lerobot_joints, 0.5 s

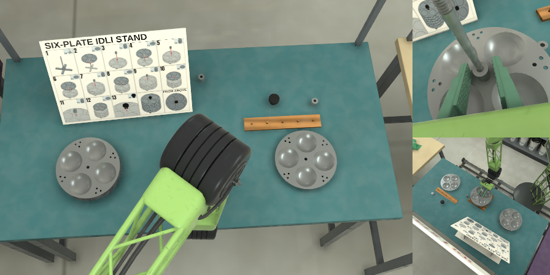R joints -15 63 126 143 64 -6, 766 320 84, 48 69 -55, 82 -57 0, 34. Torso joints 873. Base. Camera 502 -48 1497, 23 27 -93, 79 -62 1
{"j1.pos": -14.7, "j2.pos": 62.7, "j3.pos": 126.0, "j4.pos": 142.6, "j5.pos": 63.6, "j6.pos": -6.2, "grip.pos": 32, "t1.pos": 873.3, "forward.pos": 0.0, "left.pos": 0.0, "turn_left.pos": 0.0}

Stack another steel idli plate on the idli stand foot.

{"j1.pos": -14.2, "j2.pos": 62.3, "j3.pos": 126.9, "j4.pos": 142.3, "j5.pos": 63.9, "j6.pos": -6.6, "grip.pos": 32, "t1.pos": 873.4, "forward.pos": 0.1, "left.pos": -0.1, "turn_left.pos": 0.0}
